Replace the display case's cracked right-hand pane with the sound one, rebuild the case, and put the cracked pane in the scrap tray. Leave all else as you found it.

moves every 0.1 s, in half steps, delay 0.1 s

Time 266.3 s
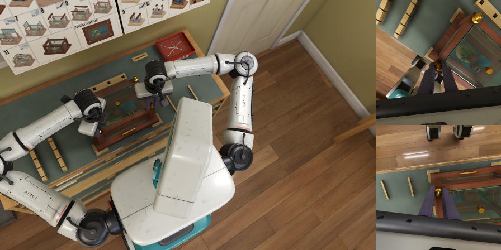C568 R508769364500600500400500492019e582702378 L459769334500600500543500590019e403706284

R500502500500606500500 L500502500500606500500
R500502500500606500500e501480494 L500502500500606500500
R500502500500606500500 L500502500500606500500
R500502500500606500500 L500502500500608500500
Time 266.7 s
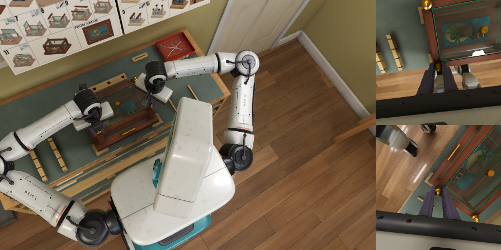C568 R508769364500600500419500558019e582699377 L459769334500600500591500541019e403708284

R500502500500606500500 L500502502500608500500
R502502500500606500500e499482494 L500502502500606500500
R502502500500606500500 L500502500500606500500
R500502500500608498500 L500502500500606500500
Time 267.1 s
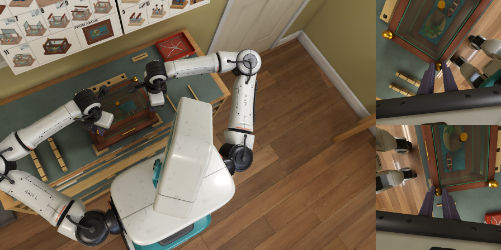C568 R508769364499600500496500600019e583695375 L459769334500600500589500454019e403712285

R500502500498608498500e495478491 L500502500500606500500e500506500
R500502500500606500500 L500502500500606500500
R502502498500606500500 L500502500500608500500
R500502500500606500500 L500502500500608500500
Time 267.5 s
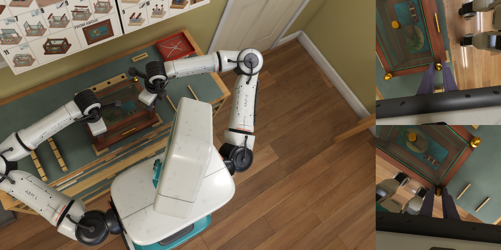C568 R508769364500600500569500572019e582691374 L459769334500600500528500404019e403714286

R500502500498606500500e495476489 L500502500500606500500
R500502500498606500500 L500502500500606500500
R500502498500606500500 L500502500500606500500
R500502498500606498500 L500502500500606500500e502504502
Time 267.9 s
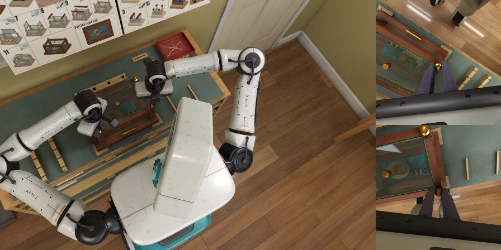C568 R508769364500600500599500510019e582687372 L459769334500600500459500409019e403716286

R500502500498606498500 L500502500500606500500
R500502500498606500500 L500502500500608500500
R500502500500608500500e492470481 L500502500500608500500
R500502498500606500500 L500502500498606500500e500486498
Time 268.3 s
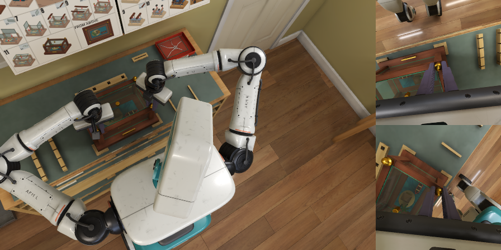C568 R508769364500600500576500435019e581682369 L459769334500600500406500467019e403717286

R500502498500598500510 L500502500498598500510
R500502500498562500507 L500502500500562500508
R500502500498522498500 L500502500500522500500
hold
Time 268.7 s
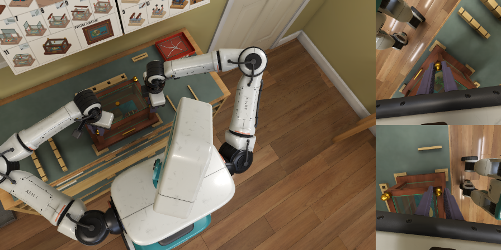C568 R508769364500600500528499404029e579676366 L459769334500600500403500524028e403716286

hold
hold
R500498500500492502500 L500500500500492500500
R500500500500456502500 L500500500500456500500e500488498
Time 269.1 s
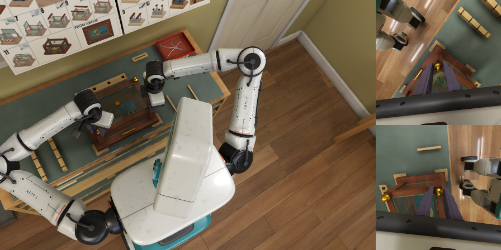C568 R508769364500600500529499404026e579676366 L459769334500600500403500523027e403716286

R500500500500416500500 L500500500500416500500
R500500500500396500500 L500498500500398500500
R500500500500394500500 L500500500500394500500
R500500502500394500500 L500500500500392500500
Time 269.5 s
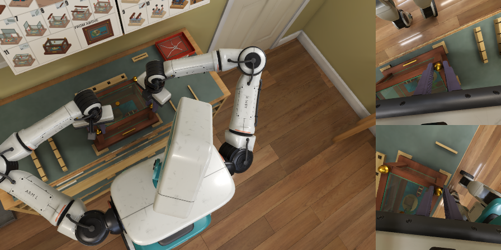C568 R508769364500600499585500448026e581682369 L459769334500600500412500453027e403714286

R500500502500394500500e504520513 L500500500500392500500
R500500500500394502500 L500500500500394500500
R500502500500394502500 L500500500500394500500
R500502500500394500500 L500500500500394500500e499484494
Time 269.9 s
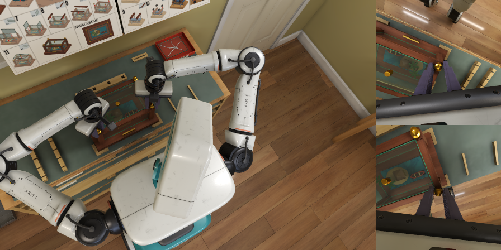C568 R508769364500600499597500525026e582688372 L459769334500600500473500404027e403712286

R500500500502394500500 L500500500500394500500
R500498500500394500500e503516506 L500500500502394500500
R500500500500394500500 L500500500502394500500
R500500500500394500500 L500500500500394500500
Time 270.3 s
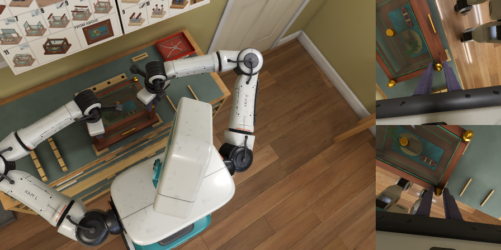C568 R508769364500600500558500582026e582691374 L459769334500600500542500409027e403710285

R500502500500394500500 L500500500500394500500
R500500500500394500500e501516506 L500500500500394500500e501484496
R500500498498394500500 L500500500500394500500
R500500500500394500500 L500500500500392500500
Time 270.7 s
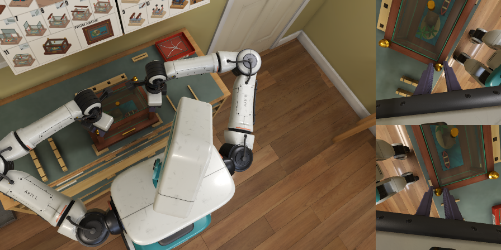C568 R508769364500600500471500596026e582696376 L459769334500600500597500477027e403706284

R500502502500394500500e499516506 L500500500500392500500
R500500500500392500500 L500500500500394500500
R500500500500392500500 L500500500502394500500
R500500500500394500500e499514504 L500500500500394500500e504482497
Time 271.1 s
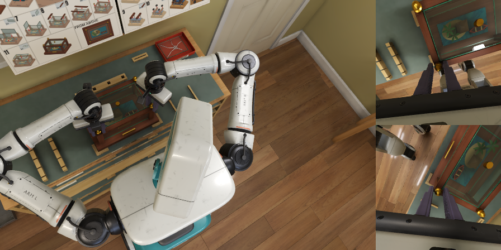C568 R508769364500600500411500545026e582700377 L459769334500600500584500554027e404704283

R500500500500394500500 L500500500500394500500
R500500500500394500500 L500500500500394500500
R500500500500394500500e497514504 L500500500500394500500
R500500500500394500500 L500500500500394500500
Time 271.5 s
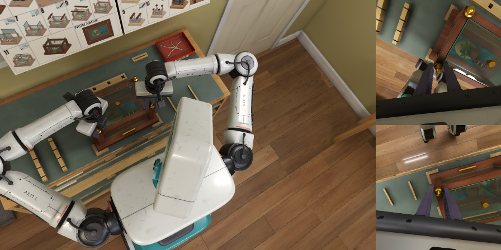C568 R508769364500600500403500477026e582703378 L459769334500600500529500596027e404701283

R498500500500402500500 L500500500500400500500
R500500500500438500500 L500500500500438500500
hold
L500500500500498500500
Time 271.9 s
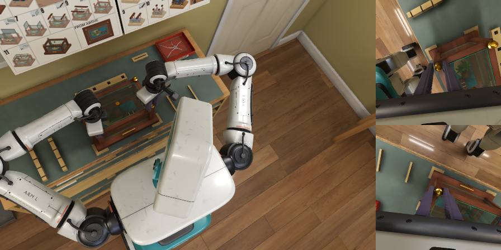C568 R508769364500600500431499427026e582706378 L459769334500600500472500596027e405699282

R500500500500500498474 L500500500500500500474
hold
R500500500500500500500 L500500500
R500500500
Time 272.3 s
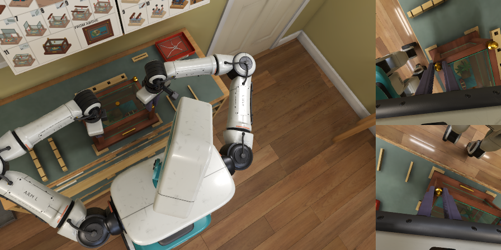C568 R508769364500600500431500427019e582706379 L459769334500600500472500596019e405699282

hold
hold
R500500500500544500500e503486496 L500500500500544500500
R500500500500590500500 L500500500500590500500
R500500500500606500500 L500500500500606500500e499510504
